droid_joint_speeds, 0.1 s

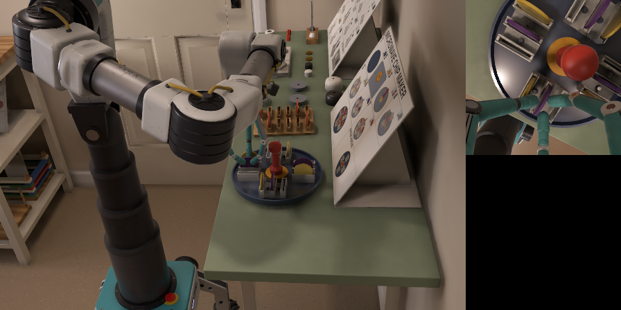R joints 77 36 -91 116 -104 86 -6, 371 -50 921, 0 1 -100, -6 -100 -1, 14, tips 0 -14 200, 11 7 199, -11 7 200. Torso joints 430. Base. Camera 498 -1119 1680, -12 81 -57, 99 9 -9

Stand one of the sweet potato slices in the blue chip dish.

[0.14, 0.01, 0.14, 0.08, 0.20, 0.16, 0.21, 0.91, 0.000, 0.000, 0.000, 0.000, 0.000, 0.000, 0.000, 0.000, 0.000, 0.000, 0.000, 0.000, 0.00]
